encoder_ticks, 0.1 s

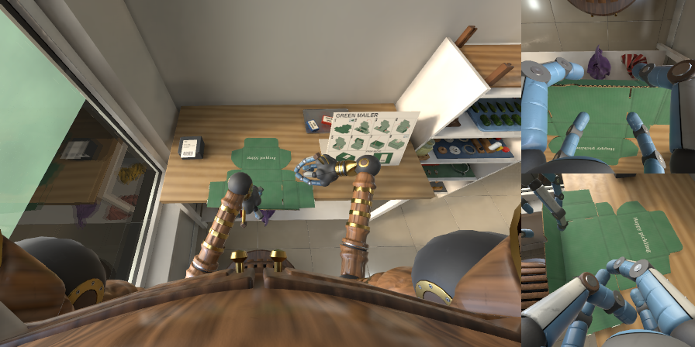R joints -13 -9 31 114 56 -98 54, 521 -178 1041, 26 73 -63, 60 -64 -48, 16, tips 0 34 122, 10 0 179, 0 70 179, -9 0 179. L joints -7 -13 -20 120 -5 -102 -21, 403 52 943, 7 -3 -100, -69 72 -7, 101, tips 0 61 179, 60 0 179, 0 -60 179, -60 0 179. Torso joints 610. Base. Head -1 62. Camera 97 -2 1836, 47 -1 -88, -2 -100 0
1897,1951,2396,3349,2681,939,2667,16,0,34,122,10,0,179,0,70,179,-9,0,179,1972,1895,1822,3410,1994,883,1804,101,0,61,179,60,0,179,0,-60,179,-60,0,179,610,0,0,2048,2038,2753

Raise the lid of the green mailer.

1905,1989,2397,3318,2655,934,2758,16,0,34,122,10,0,179,0,69,178,-9,0,178,1973,1911,1821,3332,2001,902,1812,101,0,60,179,60,0,179,0,-60,179,-60,0,178,610,0,0,2048,2039,2753
